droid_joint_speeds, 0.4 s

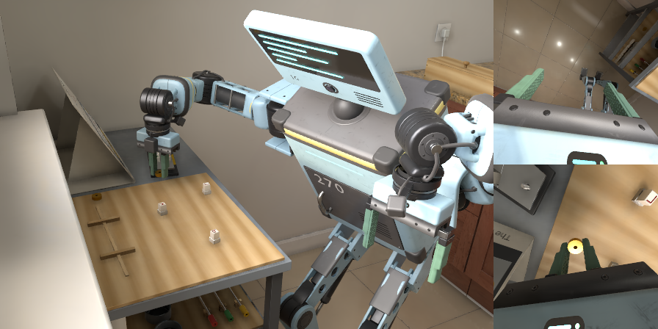R joints 112 91 -68 123 -85 97 9, 380 -448 67, 1 0 -100, -39 92 0, 25. L joints 16 127 39 113 128 -90 41, 421 323 229, 0 0 -100, 0 -100 0, 110. Torso joints 289. Base. Camera 1056 626 697, -62 -65 -43, -74 68 3

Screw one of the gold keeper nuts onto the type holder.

[0.25, 0.53, -0.26, -0.13, 0.04, -0.02, -1.24, 1.00, 0.00, 0.00, 0.00, 0.00, 0.00, 0.00, 0.00, 0.00, -0.001, 0.000, 0.000, 0.000]
